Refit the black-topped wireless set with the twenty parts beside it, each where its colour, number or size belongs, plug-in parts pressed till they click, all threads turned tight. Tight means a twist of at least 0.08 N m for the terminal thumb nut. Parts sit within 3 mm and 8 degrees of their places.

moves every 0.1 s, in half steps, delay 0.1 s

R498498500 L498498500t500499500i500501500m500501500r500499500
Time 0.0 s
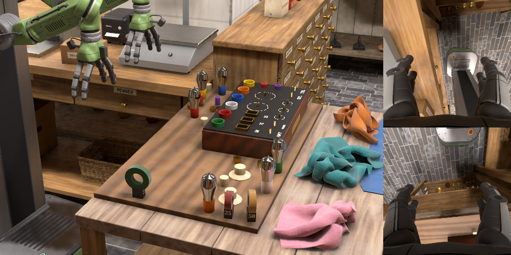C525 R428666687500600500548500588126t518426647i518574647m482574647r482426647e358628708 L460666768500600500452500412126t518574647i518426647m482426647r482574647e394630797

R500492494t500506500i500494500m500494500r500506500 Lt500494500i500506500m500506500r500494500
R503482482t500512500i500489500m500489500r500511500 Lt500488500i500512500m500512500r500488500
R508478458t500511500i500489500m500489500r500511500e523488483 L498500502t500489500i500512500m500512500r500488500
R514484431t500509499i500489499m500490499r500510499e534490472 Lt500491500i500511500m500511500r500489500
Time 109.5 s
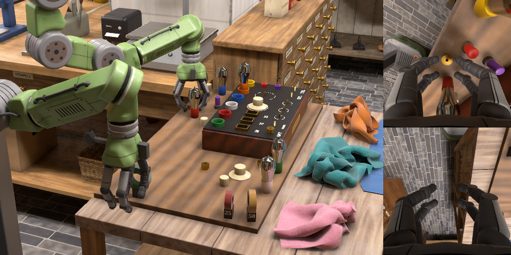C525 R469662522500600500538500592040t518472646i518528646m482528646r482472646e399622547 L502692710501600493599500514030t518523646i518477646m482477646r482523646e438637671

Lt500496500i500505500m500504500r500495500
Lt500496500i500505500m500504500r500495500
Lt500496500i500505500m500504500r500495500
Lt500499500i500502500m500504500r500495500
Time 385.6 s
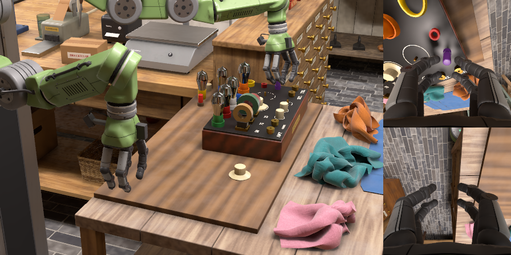C525 R467658535500600500537500593040t518472646i518528646m482528646r482472646e405619573 L575669711513598483578501562025t518520646i518479647m482481646r482520646e493605700

L488458505500488500500
L475456515500468500500
L456462527500444502500t500505500i500495500m500495500r500505500
L442468539502420502500
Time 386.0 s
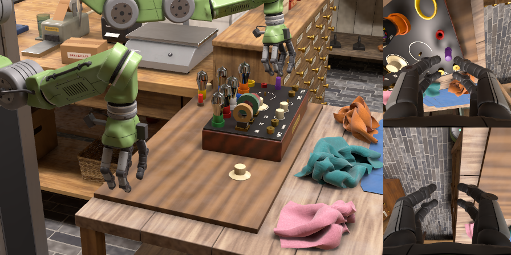C525 R467658534500600500537500593040t518472646i518528646m482528646r482472646e405619573 L571661715516598486563500577026t518521646i518479646m482479646r482521646e487607700

L431476548502406504500e440536496
L427482550500400504500
L429488552500398504500
L431490552500398504500
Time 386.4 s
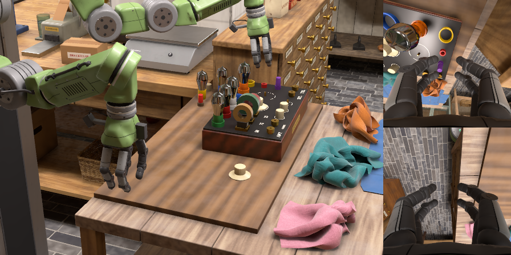C525 R467658535500600500537500593040t518472646i518528646m482528646r482472646e405619573 L557657725519598499499501600034t518525646i518475647m482475646r482525646e475613700

L431494552500398504500
L431494552498398504500
L429498552498398504500
L431498552498398504500
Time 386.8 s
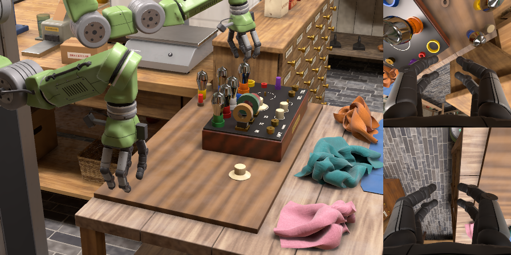C525 R467658534500600500537500593040t518472646i518528646m482528646r482472646e405619573 L545656735515598510440501580034t518525646i518475647m482475646r482525646e468613699

L431504552498398504500
L431508552496398504500
L431518552496398502500
L433526552498398502500
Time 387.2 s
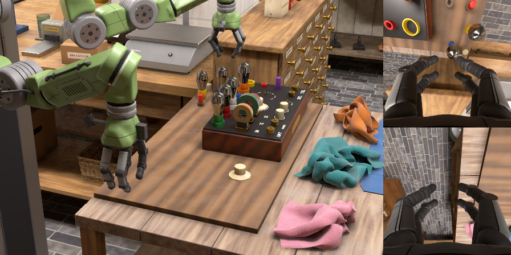C525 R467658534500600500537500593040t518472646i518528646m482528646r482472646e405619573 L531657746503599514402501519034t518525646i518475647m482475646r482525646e462611701

L435542552498402500500e485508519
L439560549498408500500e485528521
Re502502498 L448578537498426500500e487540517
L464582526500450500500
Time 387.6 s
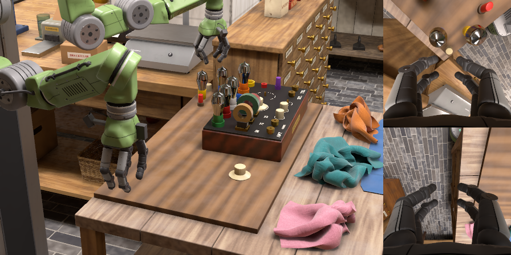C525 R467658535500600500537500593040t518472646i518528646m482528646r482472646e405620573 L517670757494599510414500449034t518525646i518475647m482475646r482525646e458614706

L481574513500472500500
L492558504
L496534500
L496514500502500498500
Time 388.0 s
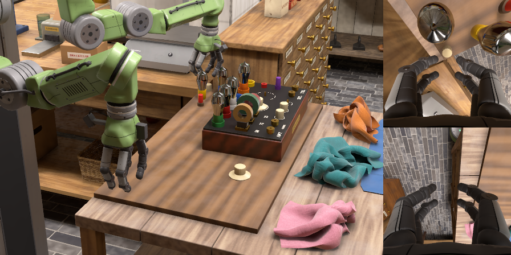C525 R467658535500600500537500593040t518472646i518528646m482528646r482472646e405620573 L514683759492599509421499438034t518525646i518475647m482475646r482525646e457619707

hold
hold
L498496498
hold
hold
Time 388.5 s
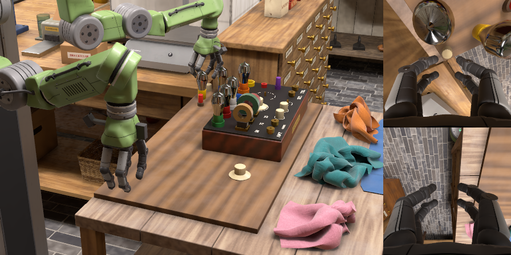C525 R467658535500600500537500593040t518472646i518528646m482528646r482472646e405620573 L514683759493599510421500438034t518525646i518475647m482475646r482525646e457620707

L500498498
hold
hold
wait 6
L496504498
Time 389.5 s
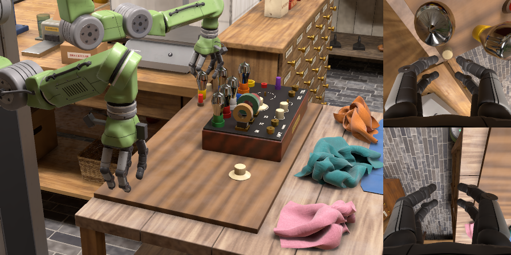C525 R467658535500600500537500593040t518472646i518528646m482528646r482472646e405620573 L515683759493599510421500438034t518525646i518475647m482475646r482525646e457620707

L496512498
L496522500
L498526500
L498524500500500500500
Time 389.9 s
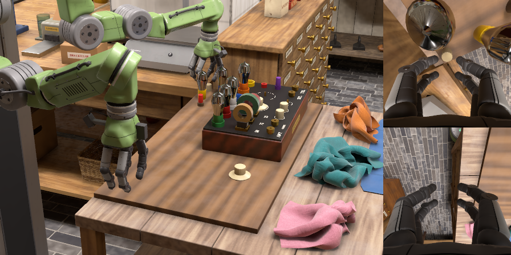C525 R467658535500600500537500593040t518472646i518528646m482528646r482472646e405620573 L514687759492599510421500438034t518525646i518475647m482475646r482525646e457621707

L498520498
L498514500
L498510500t500498500i500503500m500502500r500498500
Lt500496500i500505500m500504500r500496500
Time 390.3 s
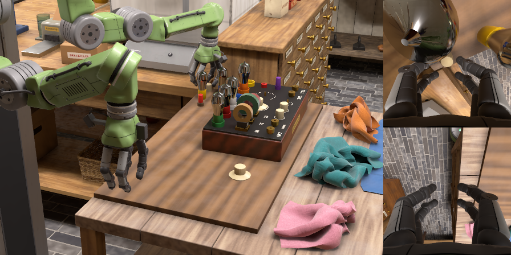C525 R467658535500600500537500593040t518472646i518528646m482528646r482472646e405620573 L514691759492599510421500438033t518525646i518475647m482475646r482525646e457623707

Li500505500r500496500
Lt500496500i500505500m500504500r500496500
Lt500496500i500505500m500504500r500496500
Lt500496500i500505500m500504500r500496500
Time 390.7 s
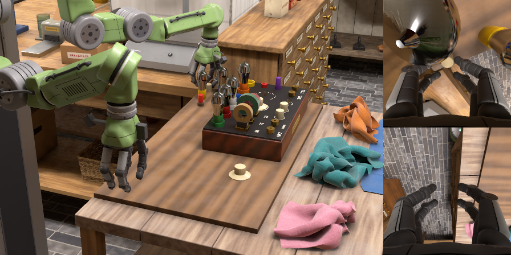C525 R467658535500600500537500593040t518472646i518528646m482528646r482472646e405620573 L514691759492599510421500438022t518519646i518481647m482480646r482520646e457623707

Lt500496500i500505500m500504500r500496500
Lt500501500i500500499m500504500r500496500
Li500500499m500504500r500496500
Lm500504500r500496500
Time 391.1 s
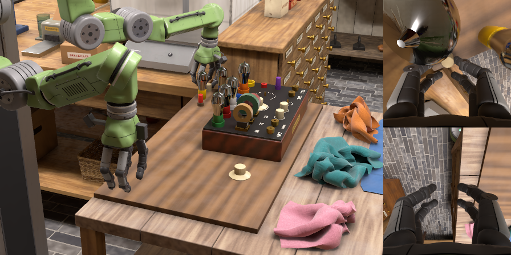C525 R467658535500600500537500593040t518472646i518528646m482528646r482472646e405620573 L514691759492599510421500438021t518519647i518482647m482484646r482516646e457623707

Lm500504500r500496500
Lm500504500r500495500
Lm500504500
Lm500504500r500495500
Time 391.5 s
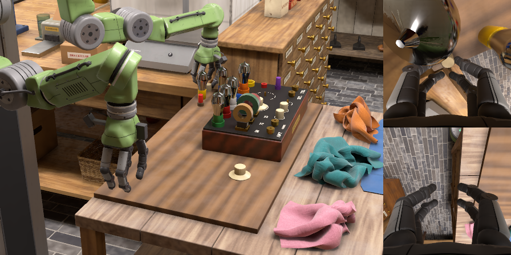C525 R467658535500600500537500593040t518472646i518528646m482528646r482472646e405620573 L514691759492599510421500438022t518520647i518482646m482489646r482510646e457623707

Lm500504500r500495500
Lm500504500r500495500
Lm500504500
Lt500492497i500510496m500510495r500490495
Lt500476490i500532484m500530481r500469480
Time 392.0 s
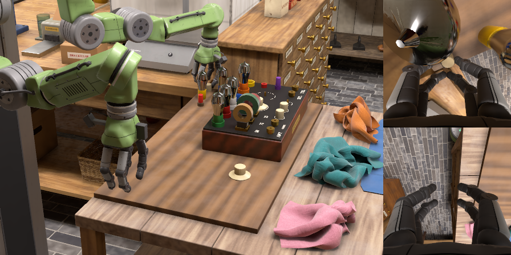C525 R467658535500600500537500593040t518472646i518528646m482528646r482472646e405620573 L514691759492599510421500438022t518520646i518482646m482493647r482506647e457623707

Lt500465479i500547467m500544462r500455461
L498494498t500463476i500549461m500547456r500453455
L498478498i500549462
L498456498m500546457
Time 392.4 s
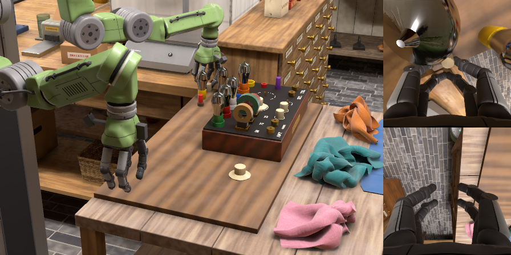C525 R467658535500600500537500593040t518472646i518528646m482528646r482472646e405620573 L514691759492599510421500438015t518516645i518485645m482495645r482504645e457622707

L500428494500502500500
L507406488500506500500
L515390477498510500500
L526382465498516500500
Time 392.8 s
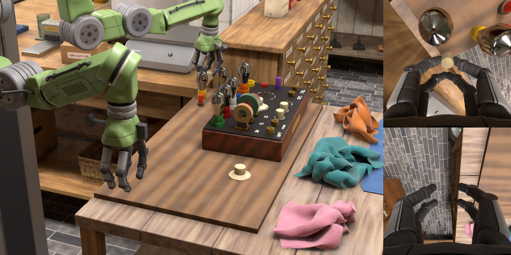C525 R467658535500600500537500593040t518472646i518528646m482528646r482472646e405620573 L515678758493599510420501440015t518515645i518485645m482495645r482504645e457617706

L541386448500526500500e527456488
L556400435500534502500e535464482
L569422422500540502500e543466477
L575438412498546500500e546466473
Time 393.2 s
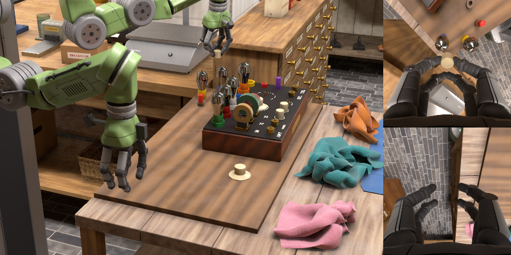C525 R467658535500600500537500593040t518472646i518528646m482528646r482472646e405620573 L526654747495599511410500457015t518515645i518485645m482495645r482504645e464606702

L580458405498550500500e548474469
L582472401500550500500e550480467
L584486401500550500500e552488465
Re502500498 L584494401498552498500e556494463
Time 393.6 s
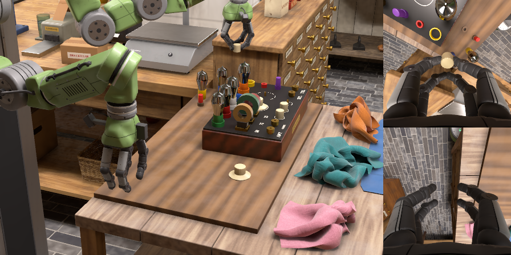C525 R467658535500600500537500593040t518472646i518528646m482528646r482472646e405620573 L543646727498599513400499491015t518515645i518485645m482495645r482504645e474602695

L584502401498552498500
L584508401500552498500
L584520403500552498500
L582528407500550498500
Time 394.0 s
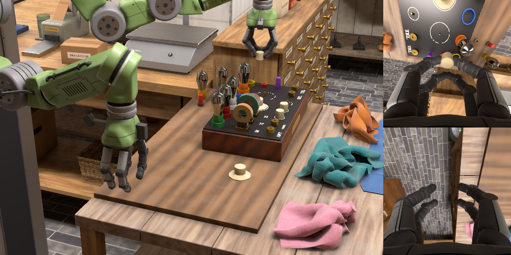C525 R467658534500600500537500593040t518472646i518528646m482528646r482472646e405620573 L561647707502599512404499528015t518515645i518485645m482495645r482504645e486600687

L573542416500544498500
L560554427500538498500
L543566448498528496500
L526568469498518496500
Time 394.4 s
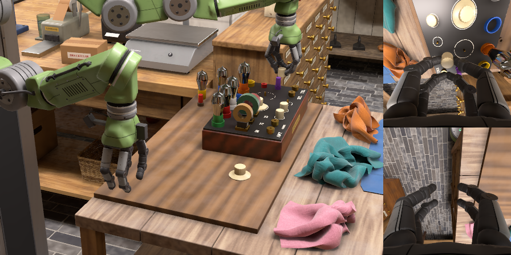C525 R467658534500600500537500593040t518472646i518528646m482528646r482472646e405620573 L576657690505599511417498555015t518515645i518485645m482495645r482504645e496599681

L511558489
L502542498
L498524502
L496508502500500498500
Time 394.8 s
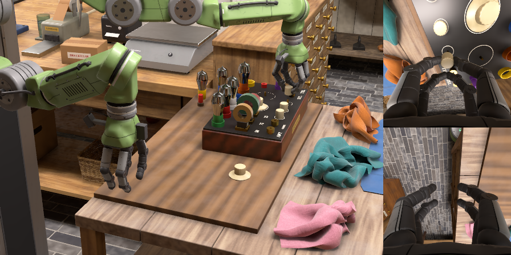C525 R467658534500600500537500593040t518472646i518528646m482528646r482472646e405620573 L579668687507599510420500560015t518515645i518485645m482495645r482504645e497602680

hold
hold
hold
L496498500
hold
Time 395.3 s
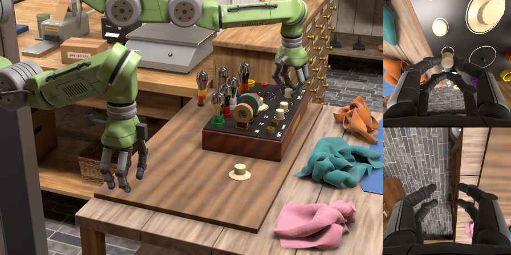C525 R467658534500600500537500593040t518472646i518528646m482528646r482472646e405620573 L579669687507599510420500560015t518515645i518485645m482495645r482504645e497603680

L494498502
Lt501465478i499550461
hold
hold
hold
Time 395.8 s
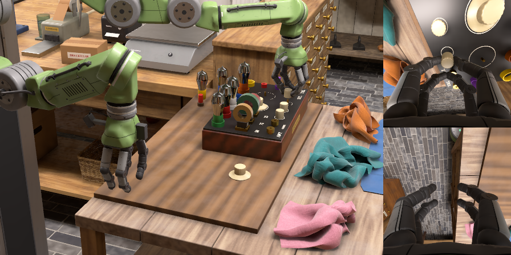C525 R467658534500600500537500593040t518472646i518528646m482528646r482472646e405620573 L579669688507599510420500560015t519515645i518485645m482495645r482504645e496603680

hold
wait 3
L496500500
L496504500
L496508500
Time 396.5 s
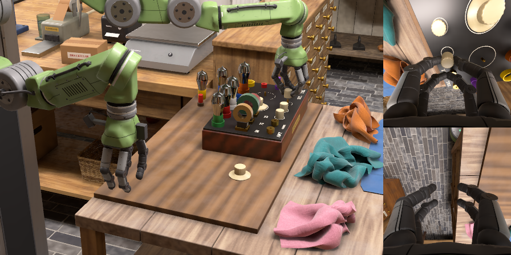C525 R467658534500600500537500593040t518472646i518528646m482528646r482472646e405620573 L579669688507599510420500560015t519515645i518485645m482495645r482504645e497603680

L496512500
L496510500
L496508500
L496506500
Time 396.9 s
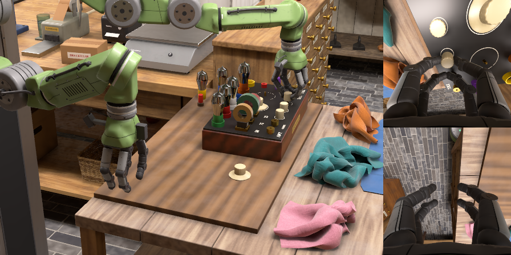C525 R467658534500600500537500593040t518472646i518528646m482528646r482472646e405620573 L579672688507599510420500560015t519515645i518485645m482495645r482504645e497604680

L496506500
L496506500
L496510500
L496518500
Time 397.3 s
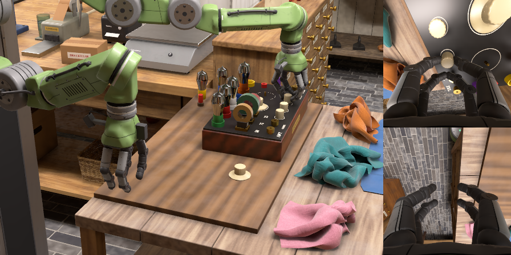C525 R467658534500600500537500593040t518472646i518528646m482528646r482472646e405620573 L579674688507599510420500560015t519515645i518485645m482495645r482504645e497605680

L496524500
L494530500
L494538500
L496536500t499465477i500549462
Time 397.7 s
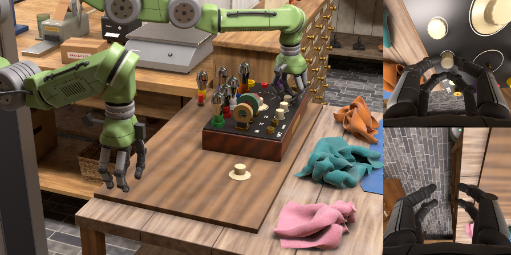C525 R466658534500600500537500593040t518472646i518528646m482528646r482472646e405620573 L579675688508599509420501560014t519515644i518485645m482495645r482504645e498604681

L496534500
L496522500
L496508502
L496498502
